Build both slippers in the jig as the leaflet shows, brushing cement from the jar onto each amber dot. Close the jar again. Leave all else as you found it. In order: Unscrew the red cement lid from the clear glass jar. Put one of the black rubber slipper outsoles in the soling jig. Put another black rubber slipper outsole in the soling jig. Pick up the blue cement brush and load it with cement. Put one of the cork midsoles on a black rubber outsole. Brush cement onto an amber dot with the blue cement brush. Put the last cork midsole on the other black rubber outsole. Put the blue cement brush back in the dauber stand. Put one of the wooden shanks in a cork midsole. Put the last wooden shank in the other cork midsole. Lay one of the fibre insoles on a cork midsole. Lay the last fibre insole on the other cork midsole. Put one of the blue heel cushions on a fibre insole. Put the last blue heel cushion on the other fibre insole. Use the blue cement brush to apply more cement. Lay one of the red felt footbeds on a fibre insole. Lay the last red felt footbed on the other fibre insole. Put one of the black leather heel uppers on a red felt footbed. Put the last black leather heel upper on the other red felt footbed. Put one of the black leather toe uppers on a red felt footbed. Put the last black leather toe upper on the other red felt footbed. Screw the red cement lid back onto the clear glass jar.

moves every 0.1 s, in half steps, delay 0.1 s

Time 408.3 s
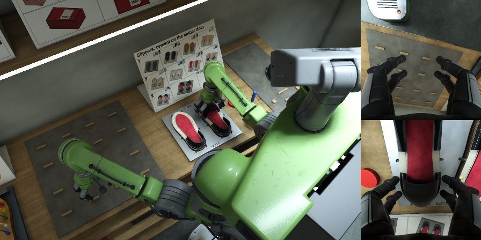C556 R533783455500600500414500449088t519448646i518552647m482551647r482448647e583733397 L427750349500600500426500433062t519539647i518461647m482461646r482539647e496714326

R503478500
R503466500
R503458500500502500500
R506454502500506500500
R513452506498514499500
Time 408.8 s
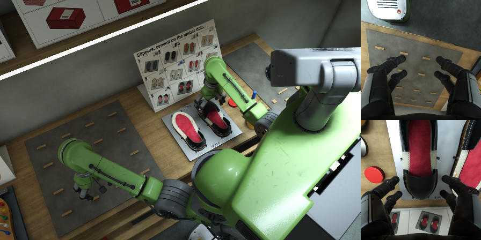C556 R534774455499600501413500450088t519448646i518552647m482551647r482448647e583729398 L427750349500600500426500433062t519539647i518461647m482461646r482539647e496714326

R528456519498534499500
R543464529500552500500
R552474534500562500500e508488512
R555480534500564500500e508494515
R555484537498566499500e507496516
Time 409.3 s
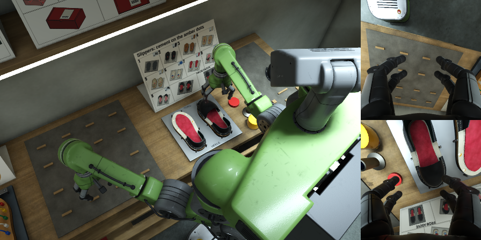C556 R544765463500600500400500493088t519448646i518552647m482551647r482448647e585724400 L427750349500600500426500433062t519539647i518461647m482461646r482539647e495714326

R554488536498566499500e507494516
R552490534500564500500e507496516
R552490534501564498500e507496516
R554492536501564498500
R554494536500564500500e509494521
